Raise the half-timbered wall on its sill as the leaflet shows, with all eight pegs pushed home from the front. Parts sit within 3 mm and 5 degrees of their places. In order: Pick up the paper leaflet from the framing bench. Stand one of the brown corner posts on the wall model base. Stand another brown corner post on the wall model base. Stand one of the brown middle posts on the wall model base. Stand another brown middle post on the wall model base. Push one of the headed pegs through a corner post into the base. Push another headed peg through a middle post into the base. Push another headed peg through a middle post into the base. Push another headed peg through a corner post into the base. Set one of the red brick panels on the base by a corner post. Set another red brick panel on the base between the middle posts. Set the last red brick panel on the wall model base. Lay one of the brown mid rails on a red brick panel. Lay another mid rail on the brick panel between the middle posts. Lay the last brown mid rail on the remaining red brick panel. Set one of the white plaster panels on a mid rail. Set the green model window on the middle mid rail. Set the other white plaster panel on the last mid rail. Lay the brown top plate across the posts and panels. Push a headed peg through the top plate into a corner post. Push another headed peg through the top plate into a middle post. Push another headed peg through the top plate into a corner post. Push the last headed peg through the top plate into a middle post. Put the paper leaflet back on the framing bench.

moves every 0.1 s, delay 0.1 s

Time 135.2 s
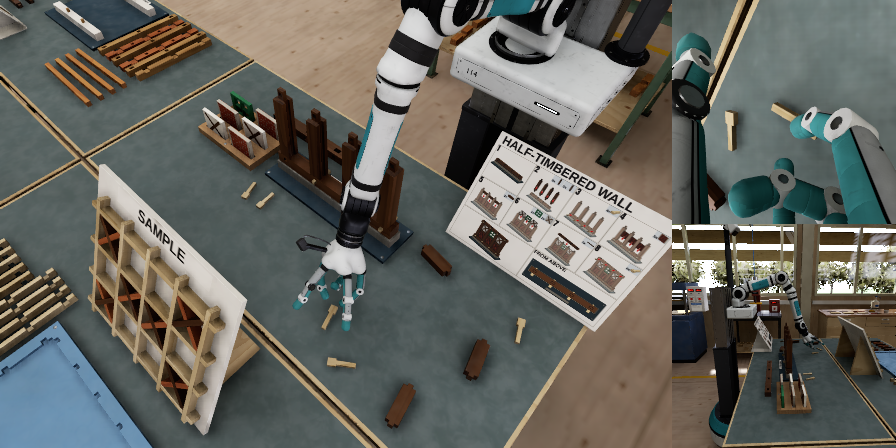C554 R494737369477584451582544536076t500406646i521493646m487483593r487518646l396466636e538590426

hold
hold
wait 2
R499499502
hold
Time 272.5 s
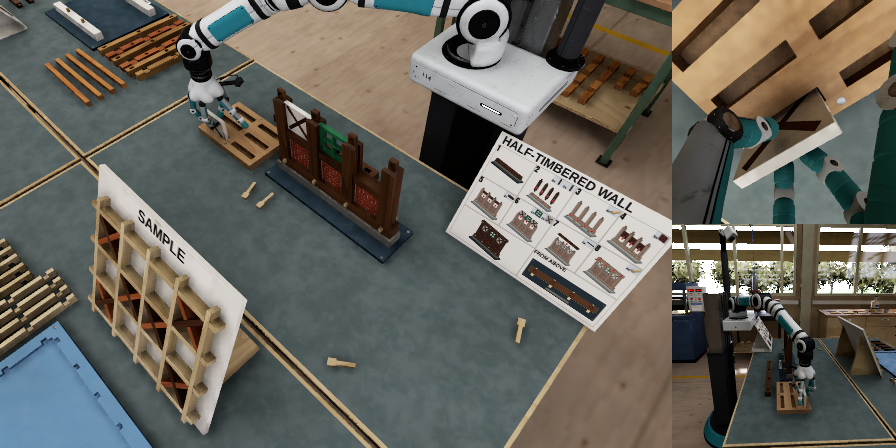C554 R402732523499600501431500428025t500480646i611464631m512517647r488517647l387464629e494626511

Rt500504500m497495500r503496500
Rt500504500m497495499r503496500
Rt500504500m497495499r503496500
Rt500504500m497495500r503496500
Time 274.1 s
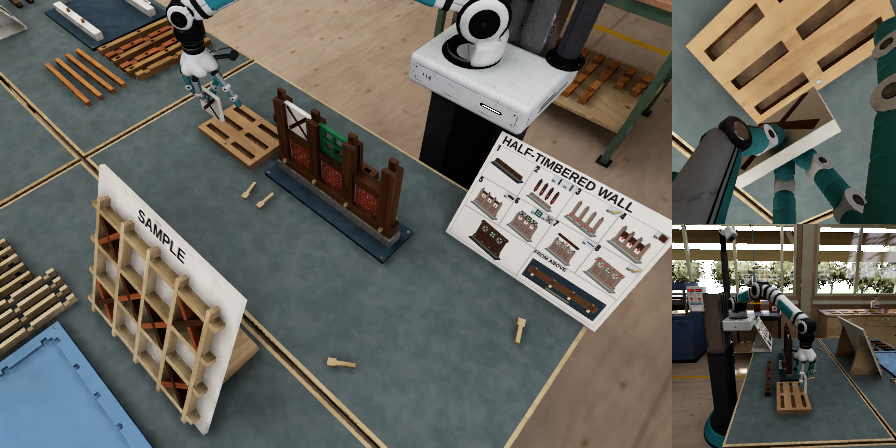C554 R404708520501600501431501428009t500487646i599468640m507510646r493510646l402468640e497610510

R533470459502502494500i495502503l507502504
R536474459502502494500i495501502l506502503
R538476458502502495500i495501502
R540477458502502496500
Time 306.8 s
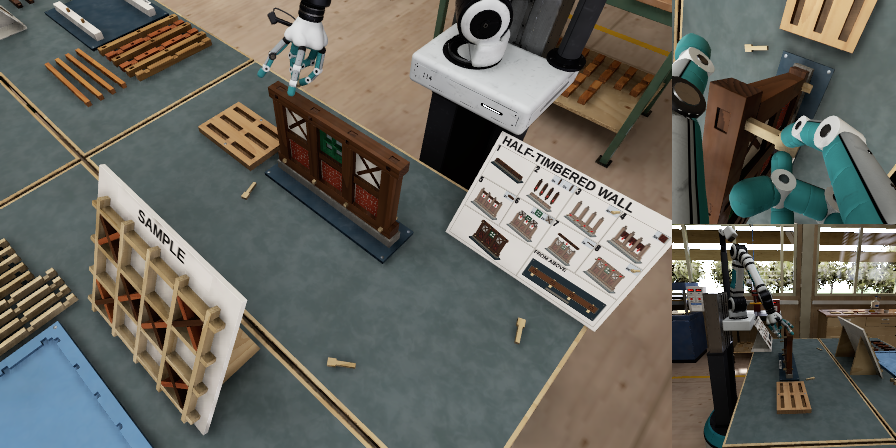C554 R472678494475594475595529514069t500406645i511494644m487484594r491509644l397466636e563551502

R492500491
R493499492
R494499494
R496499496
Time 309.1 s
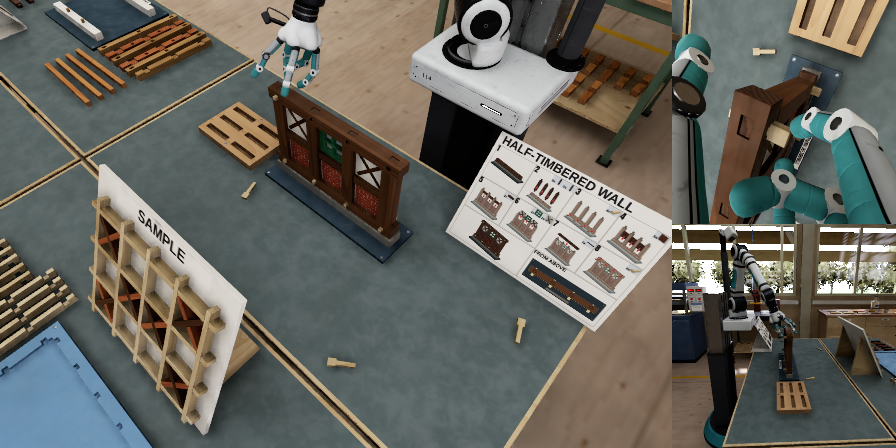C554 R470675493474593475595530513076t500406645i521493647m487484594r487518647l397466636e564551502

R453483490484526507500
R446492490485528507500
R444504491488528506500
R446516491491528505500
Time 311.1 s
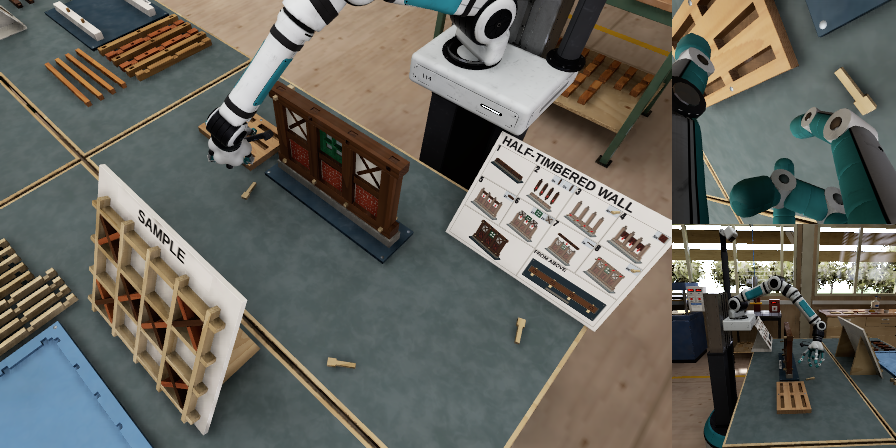C554 R426723468485587547437528428076t500406645i521493647m487484594r487518647l397467636e506602469

R510523488488526492500
R507521493490521493500
R503516497494513496500
R501511500497505498500
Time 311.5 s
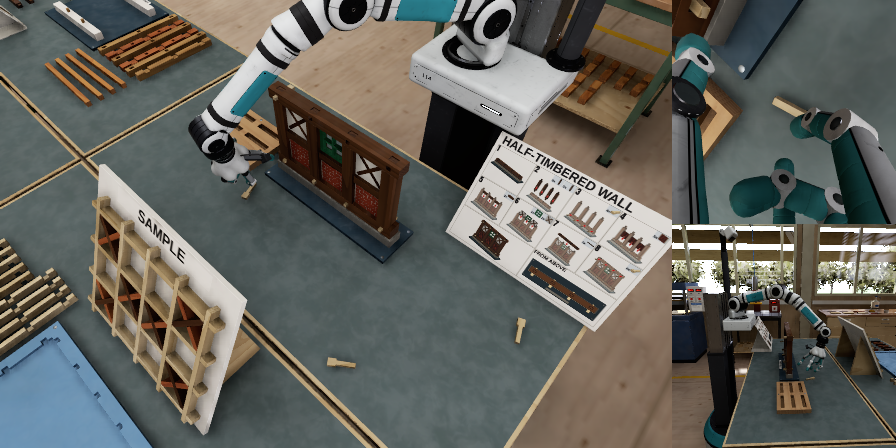C554 R431734462511594532416526453076t500406645i521493647m487484594r487518647l397466636e501614470

R501505501
hold
hold
R500507498500499501500
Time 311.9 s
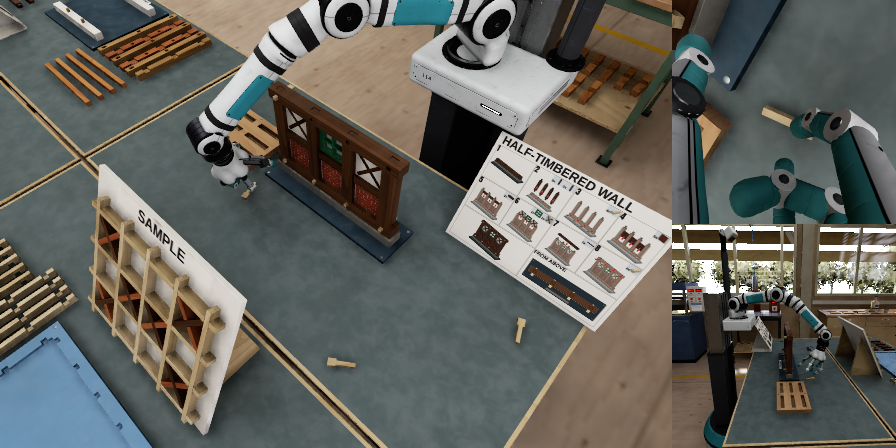C554 R431737461515594529414527456076t500406645i521493647m487484594r487518647l397466636e500618471

R499516496
R499520496500499501500
R499518499
R500514500
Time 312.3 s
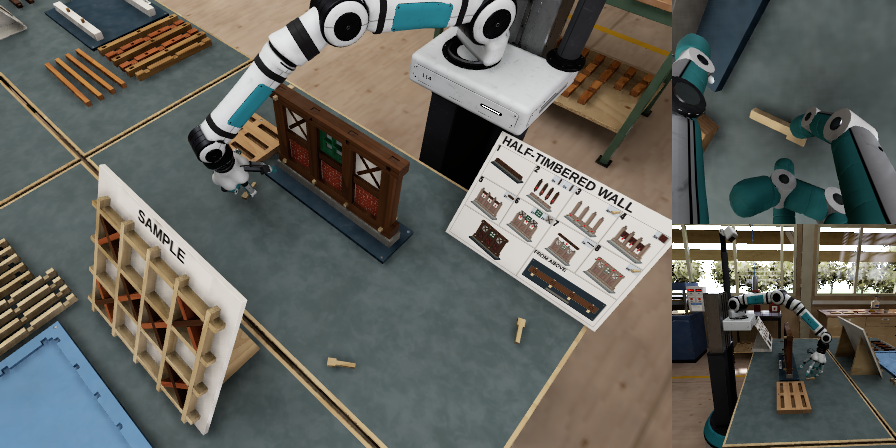C554 R431743460514595530414526456076t500406645i521493647m487484594r487518647l397466636e499623470

R501509501
R501503500
hold
hold
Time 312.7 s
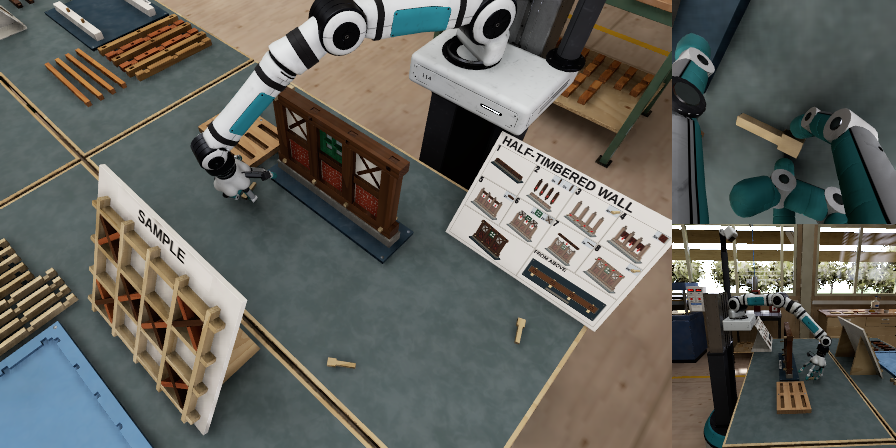C554 R431748460513595529414526455076t500406645i521493647m487484594r487518647l397466636e499627470

hold
Ri494502500r504495500
Ri490503497r506492497
Ri490503496r506491496
Ri489504494r506491495
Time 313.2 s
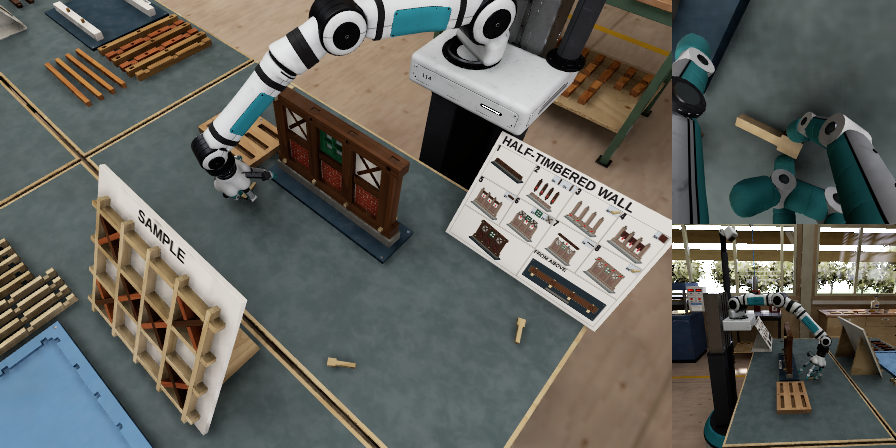C554 R431748460513595529414526455071t500406645i515495646m487484594r491513645l397466636e499627470

Ri489504494r506491495
Ri489504494r507492495
Ri490505494
hold
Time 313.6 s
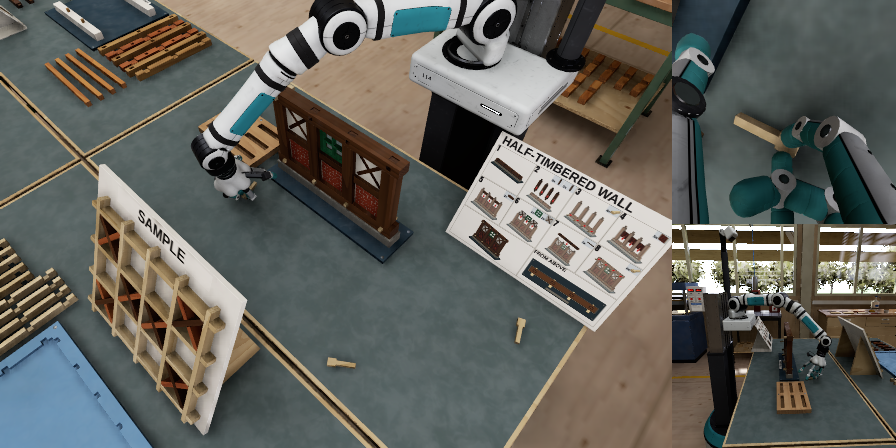C554 R431748460513595529414526455069t500406645i511495644m487484594r491509645l397466636e499626470

hold
R501483501
R502466501
R504452502
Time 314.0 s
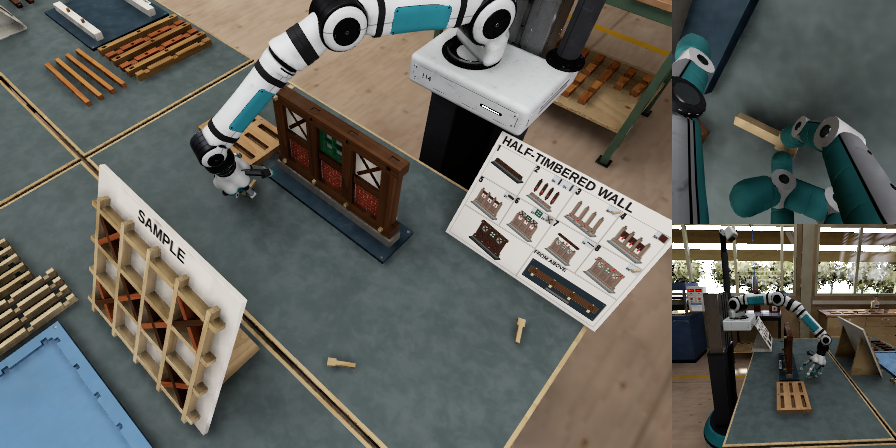C554 R431743460513595529414526455069t500406645i511495644m487484594r491509645l397466636e499624470

R509446502
R510442502
R510442503
R510442503
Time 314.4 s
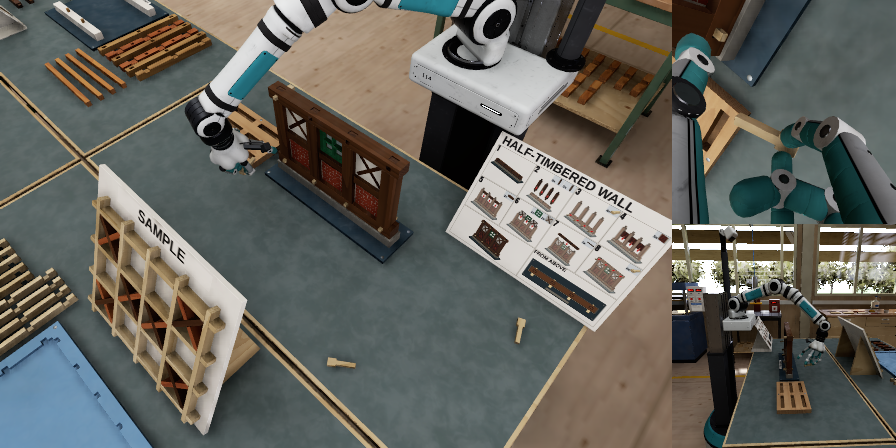C554 R434720461512595529414525455069t500406645i511495644m487484594r491509645l397466636e504605472

R510442503
R510442503
R510442503
R510443503
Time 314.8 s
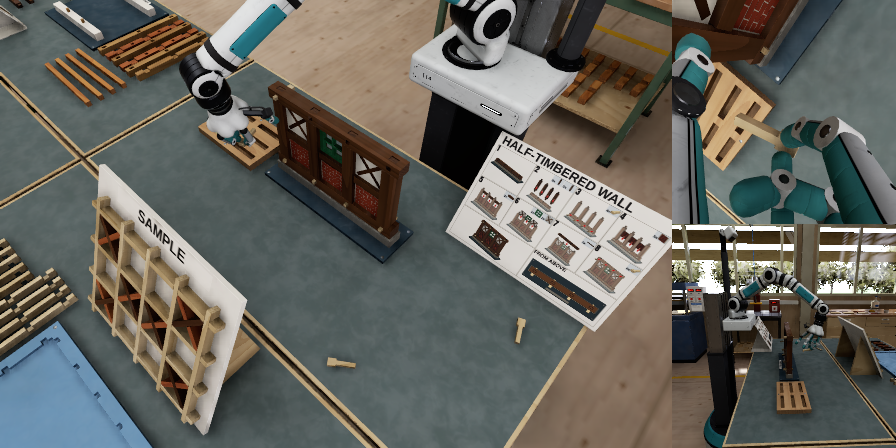C554 R438695462512595529414525455069t500406645i511495644m487484594r491509645l397466636e513588475

R509445503
R508451502
R507458502
R506470502
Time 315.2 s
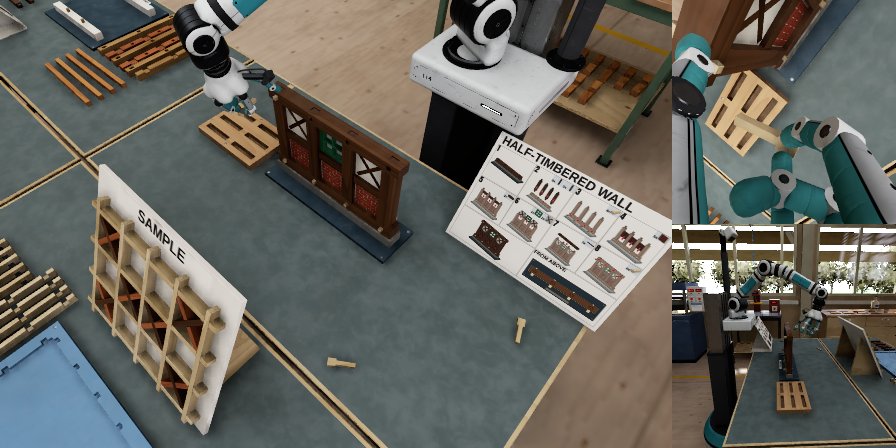C554 R442672463513595529414525455069t500406645i511495644m487484594r491510645l397466636e521576478

R504481502
R502491501
hold
R501499501
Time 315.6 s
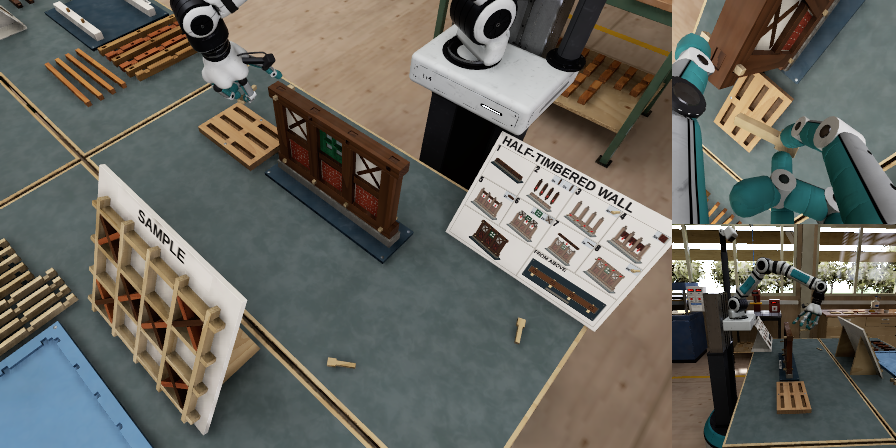C554 R443665463513595529414525455069t500406645i511495644m487484594r491510645l397466636e525572479

hold
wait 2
B497500500
B486500500
B472500500
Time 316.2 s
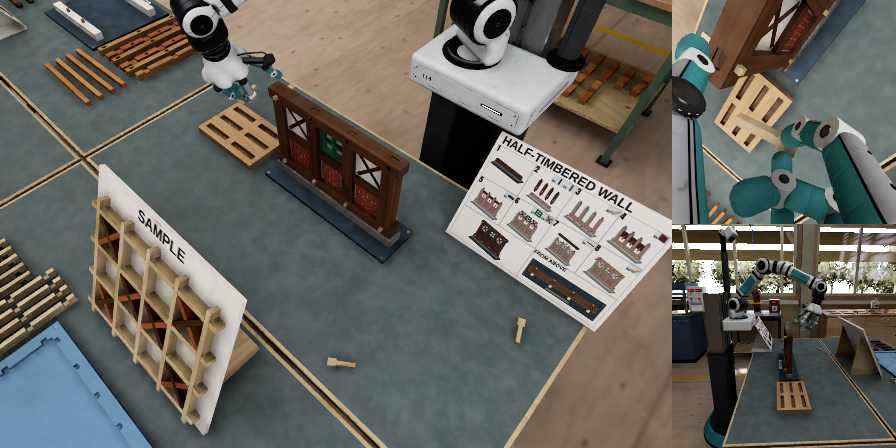C554 R443666463513595530414526455069t500406645i511495644m487484594r491510645l397467636e525573479

B459500500
B449499500
R501499501 B442499500
B440500500
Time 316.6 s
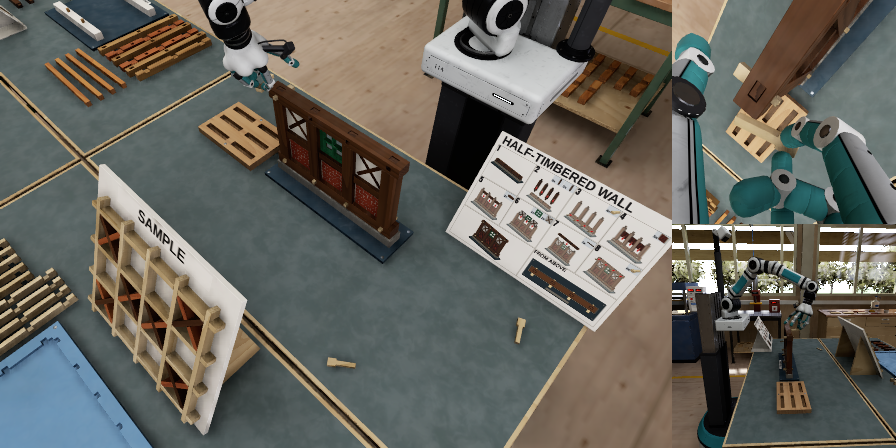C554 R454665476513595530414526455069t500406645i511495644m487484594r491510645l397466636e537572492

B443500500
B449499501
B457499501
B469500500
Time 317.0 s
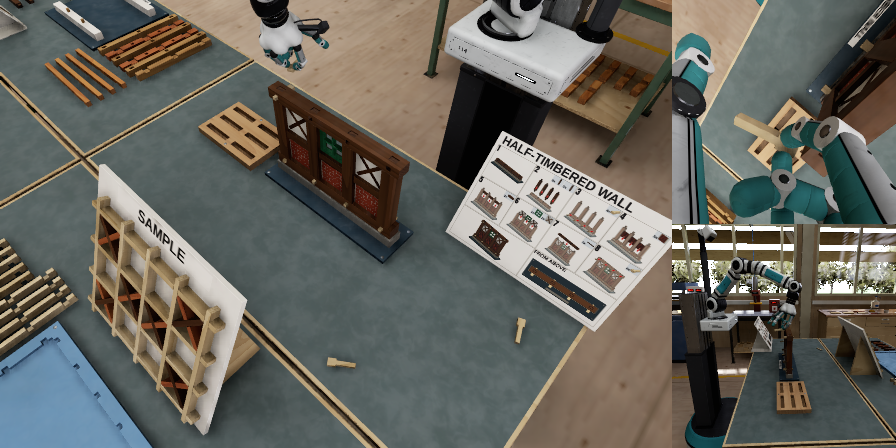C554 R471665494513595529414525455069t500406645i511495644m487484594r491510645l397466636e553573510

B483500500
hold
hold
hold
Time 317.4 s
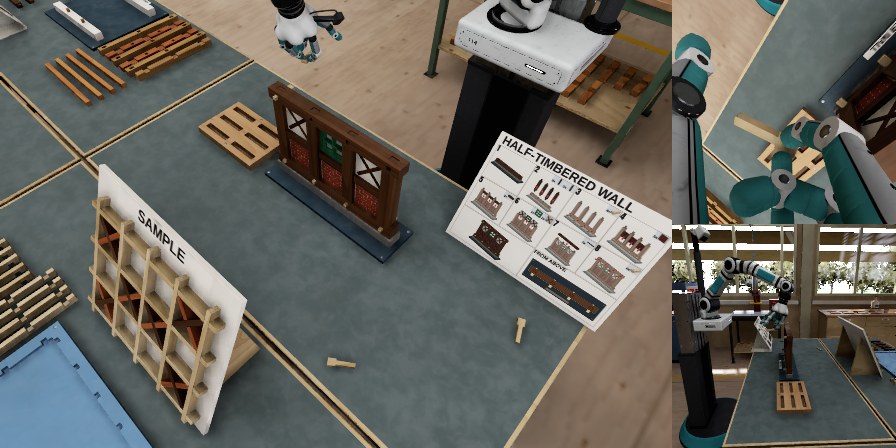C554 R478665501513595529414525455069t500406645i511495644m487484594r491510645l397466636e559573516

hold
R502498502500500500500
R502498502
hold
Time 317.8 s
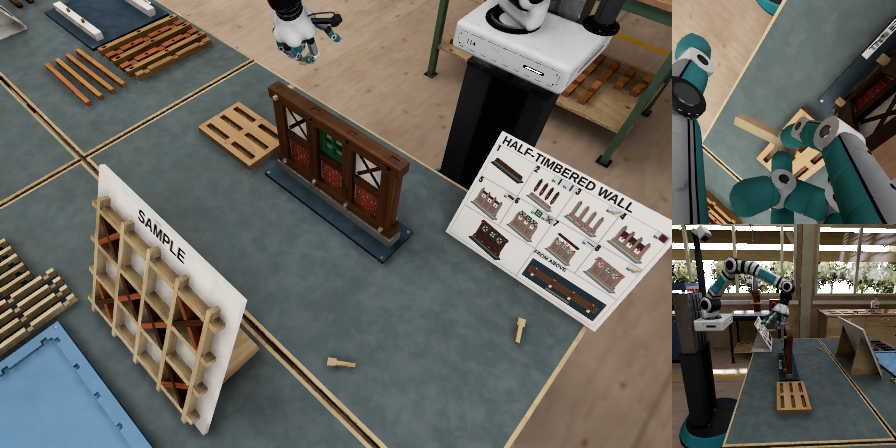C554 R477665500513595530414526455069t500406645i511495644m487484594r491510645l397466636e559573516

hold
R507501496498488499500
R514502490496475498500
R520502486495466498500
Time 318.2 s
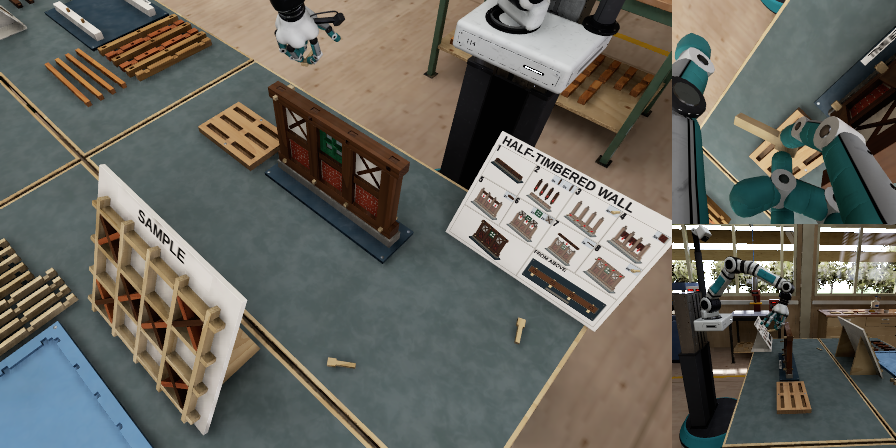C554 R478666499511595529421526444069t500406645i511495644m487484594r491510645l397466636e560572516

R524504484495461497500
R526505483495458497500
R525505483494458498500
R525504484494458499500
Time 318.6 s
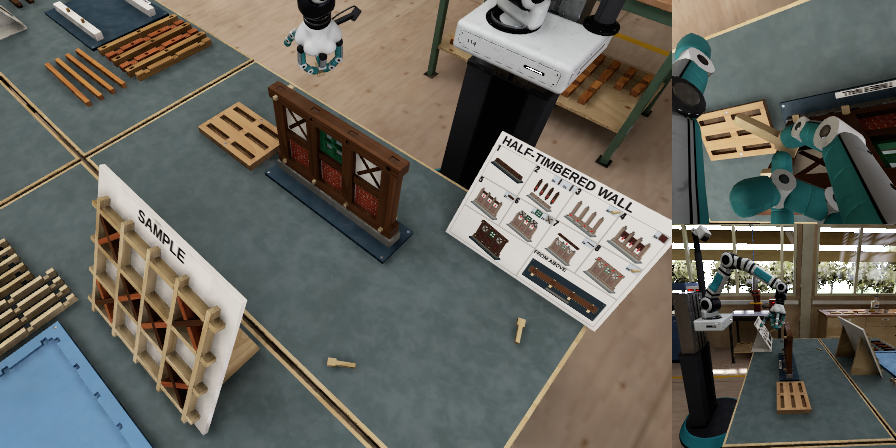C554 R488668491498597525468523408069t500406645i511495644m487484594r491510645l397466636e570564516

R525504484495458499500
R525504483496457499500
R525505483496457500500
R527505484496458501500
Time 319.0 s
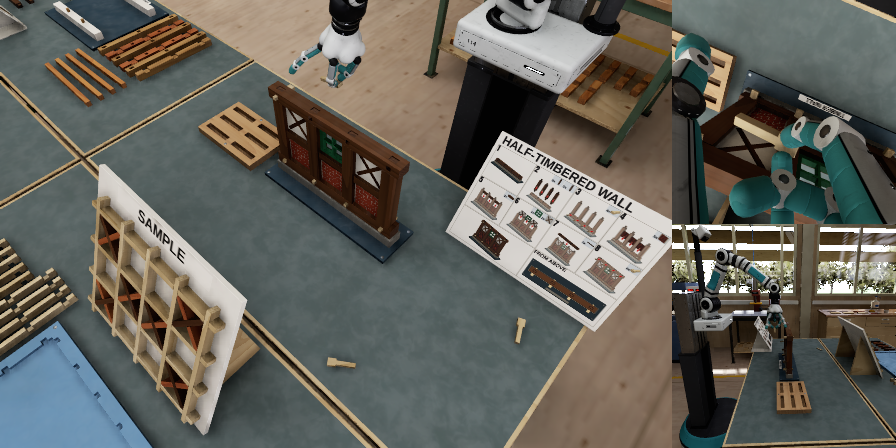C554 R498671483487598513531516406069t500406645i511495644m487484594r491510645l397466636e581558519

R528505485496458502500
R529505485496458502500
R530506486497458503500
R531507485497458505500
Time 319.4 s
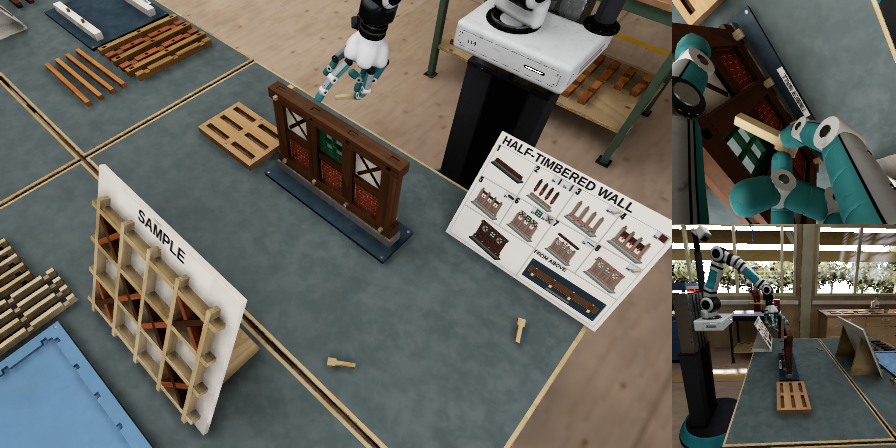C554 R511674475480598497581514443069t500406645i511495644m487484594r491510645l397466636e591554522

R531507484498458506500
R527507481498458507500
R521507478498461508500
R507504479499475505500
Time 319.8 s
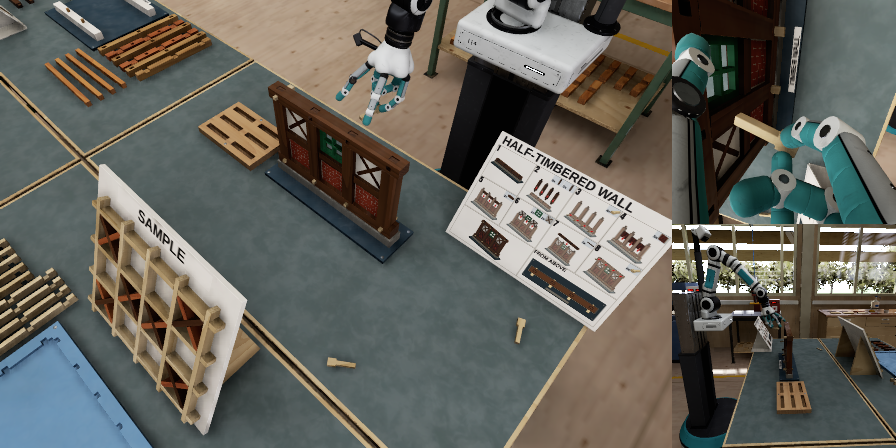C554 R523677466478596481597523501069t500406645i511495644m487484594r491510645l397466636e598551525

R492501481499491502500
R487500486499498500500
R491500492
R496499497
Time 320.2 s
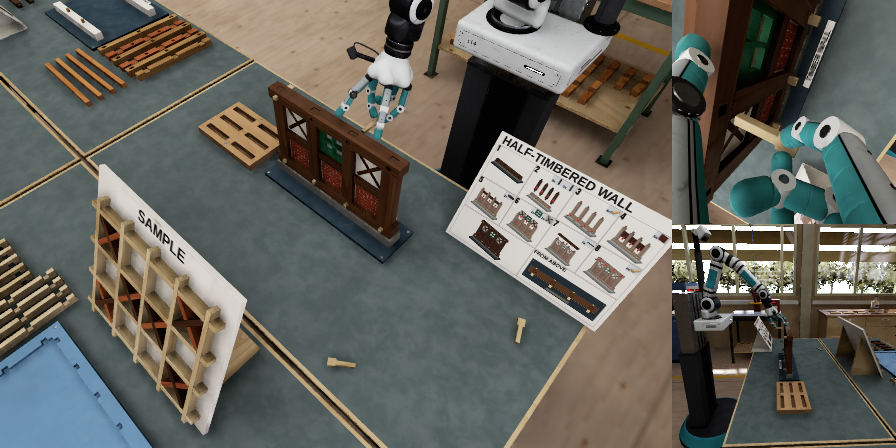C554 R521678458478595477595526516069t500406645i511495644m487484594r491510645l397466636e595553522

R499498500
hold
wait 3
R500499502
hold
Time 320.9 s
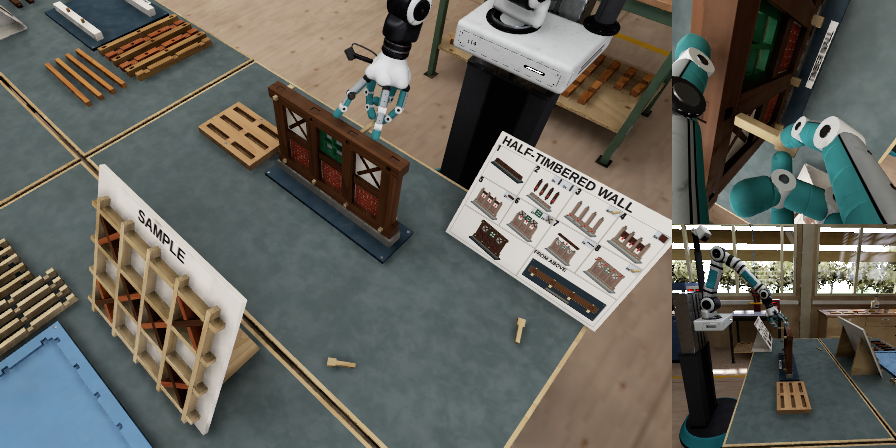C554 R520678458478595476595526516069t500406645i511495644m487484594r491510645l397466636e594553521

R500499502
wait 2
R498500500498500500500
R497500499496501500500
R496499498
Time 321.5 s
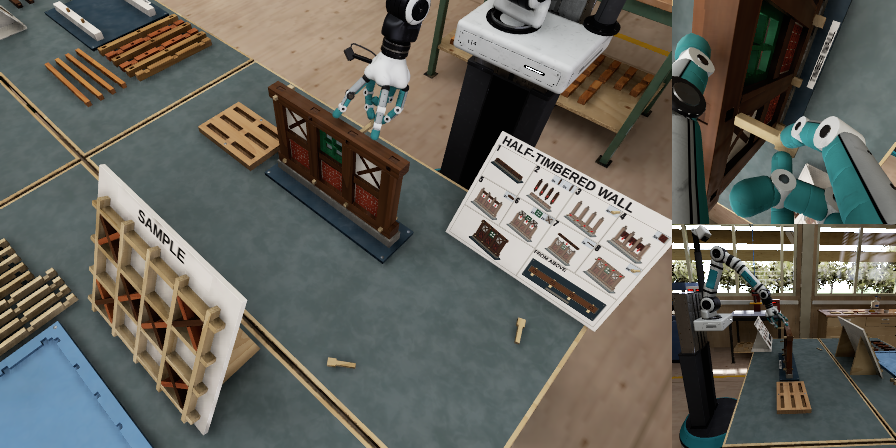C554 R519678457478594475595526515069t500406645i511495644m487484594r491510645l397466636e594553521

R495499497
R494499495
R494499493
R492499492
